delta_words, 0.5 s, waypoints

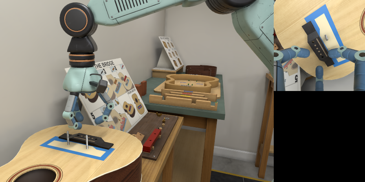R -128 217 515, 1 100 0, -99 1 -17, 43, tips 0 -31 134, 25 15 134, -25 14 134. Base. Camera 354, 0 24 97, 100 -2 0

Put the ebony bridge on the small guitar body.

R right 5 down 19 away 8 cw 2 open 8t500497501i504503500m496503500 B500500500
